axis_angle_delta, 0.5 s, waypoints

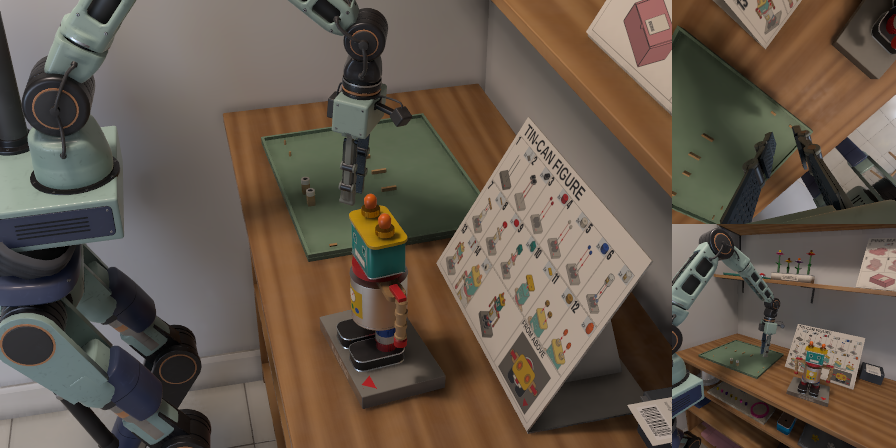R 492 -87 128, -10 4 -99, -53 -85 1, 32. Base. Camera 222 -1551 1012, 14 83 -54, 98 -18 -4

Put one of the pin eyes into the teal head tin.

position: -3.7 12.8 -2.3; rotation: -0.35 -0.33 -0.88 32.6
base: 0.0 0.0 0.0
